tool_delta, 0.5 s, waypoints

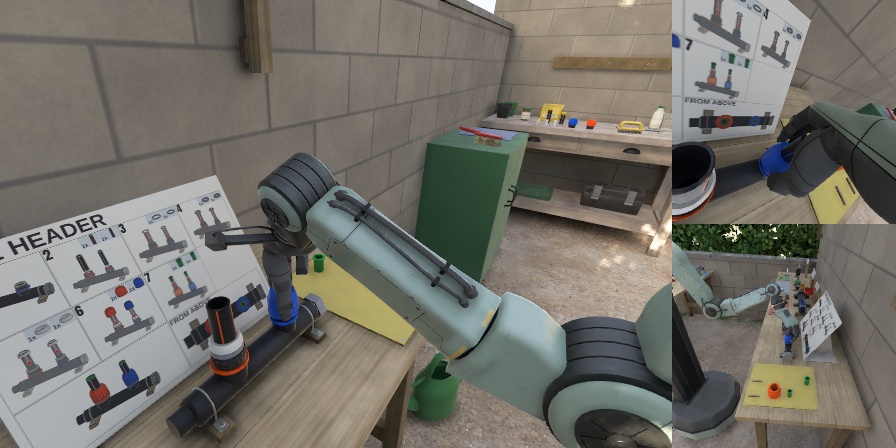R -84 366 479, 1 100 0, -22 1 98, 50, tips 19 20 149, 31 89 150, 8 90 150, -13 52 67. Base. Camera 475, 1 43 90, 100 -2 0

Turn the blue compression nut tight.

R500500500500501417504t500500500i500503500m500503500r500496510 B500500500
